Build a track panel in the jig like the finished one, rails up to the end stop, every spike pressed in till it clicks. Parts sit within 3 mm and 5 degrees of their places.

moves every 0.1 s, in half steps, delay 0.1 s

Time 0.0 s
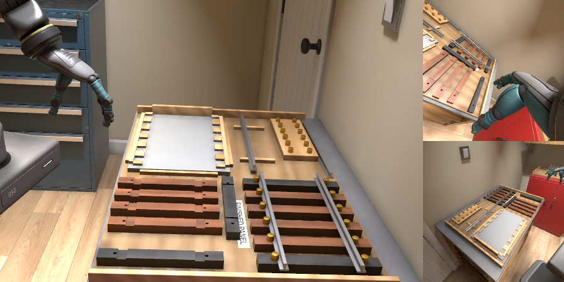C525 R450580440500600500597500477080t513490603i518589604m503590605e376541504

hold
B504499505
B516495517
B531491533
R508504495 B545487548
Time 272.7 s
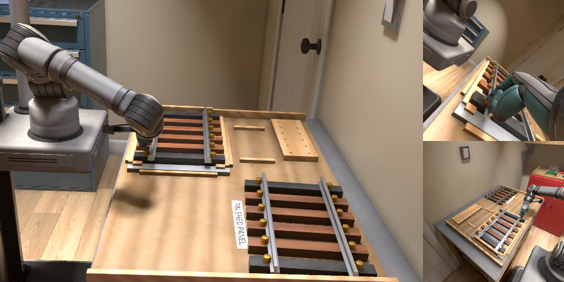C525 R468629514494596528507472596000t518537567i514541605m505537563e405571508

R502452499i501496498
R488430500494502499500i500501500
R471412502489504497500i500500501
R447400502479506497500
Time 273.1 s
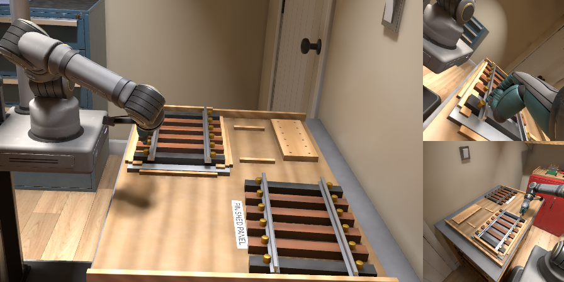C525 R468621513495596527508474596000t518537567i515538604m505537563e403566511

R426400502471506495500i500500501
R418412504466508495500i500501500
R421426505469508496500
R435444505475506497500
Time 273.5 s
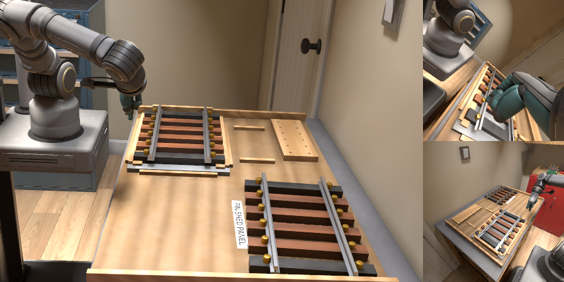C525 R455604513499600509512491599000t518537567i515539604m505537563e391552526

R453460504481504500500i500499500
R471476502488502500500
Ri500499500
R496496500498500501500i500501500
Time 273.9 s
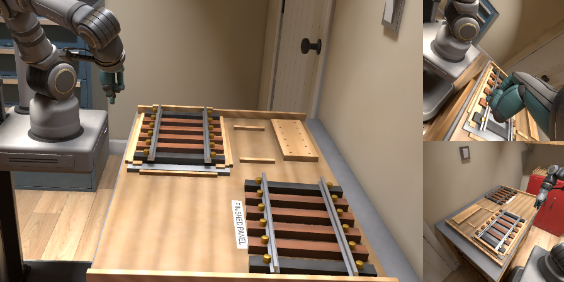C525 R449599513500600500514500599000t518537567i515539604m505537563e388547536

hold
hold
hold
Rt499501507i499509503m500500503
Rt498493525i498525505m499503518
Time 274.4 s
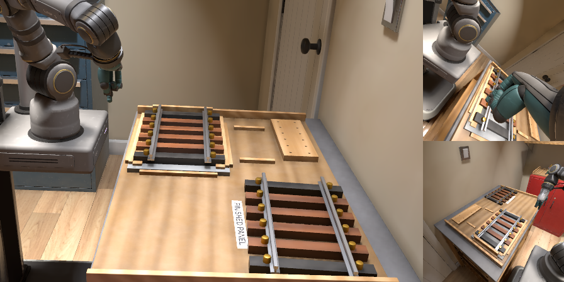C525 R448599513500600500514500599000t518537568i515538604m505537563e388547536

Rt496473536i500540503m498522536
Rt496457529i502540499m498544538
Rt497460515i504530496m499548525
Rt498473502m500533508
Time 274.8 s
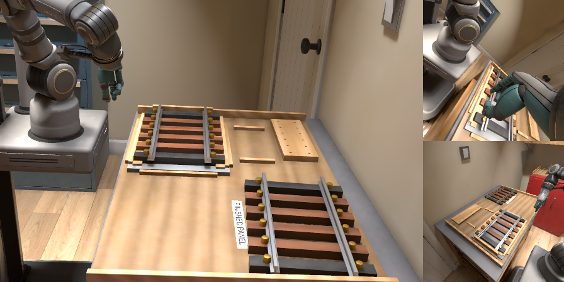C525 R448599513500600500514500599049t514509604i515578607m503563602e388547536

Rt499487498m500518500
hold
Rm500504500
hold
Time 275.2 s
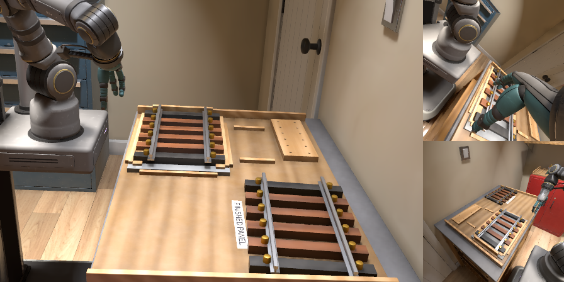C525 R448599513500600500514500599080t512490603i517589604m503589605e388547536

hold
hold
hold
hold
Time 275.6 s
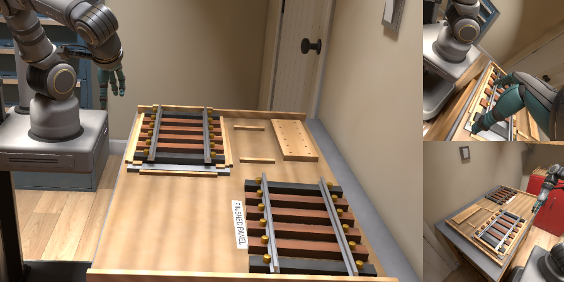C525 R448599513500600500514500599080t512489603i517589604m503590605e388547536

hold
hold
hold
hold
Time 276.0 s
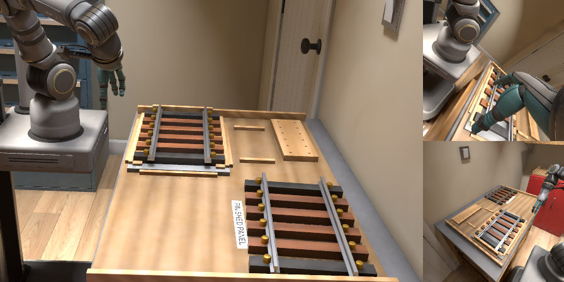C525 R448599513500600500514500599080t512489603i517589604m503590605e388547536

done
